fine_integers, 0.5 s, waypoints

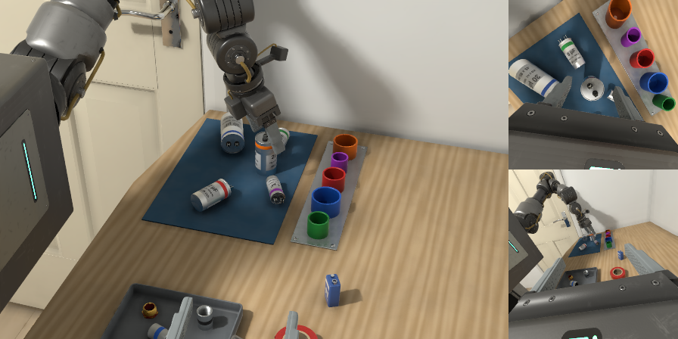R 467 -74 213, -10 99 -7, 99 10 -4, 110. L 365 494 83, 24 21 -95, 67 -74 0, 76. Camera 633 -649 847, -20 79 -58, 97 25 0
46695,-7408,21270,-12041,-12816,-10735,11000,36459,49433,8273,-27921,-10717,-4686,7563

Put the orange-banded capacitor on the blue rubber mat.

46643,-7453,21297,-12040,-12818,-10740,11000,35704,48775,15198,-27927,-10722,-4647,7563
